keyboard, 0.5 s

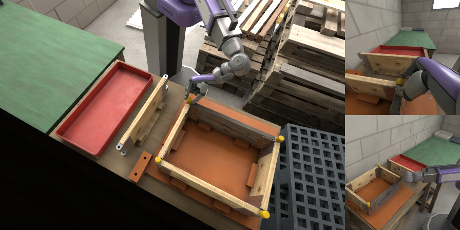R 94 609 398, -34 76 -55, -85 0 53, 5, tips 15 31 122, 15 65 123, 7 37 87, -9 31 79, -18 32 70. Base. Camera 745, 3 88 47, 100 -3 0

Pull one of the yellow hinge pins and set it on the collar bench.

> r8 x5 thumb 1 11 -2 index 1 -7 -2 middle 0 -3 -5 ring 0 -1 -5 little 1 -1 -4
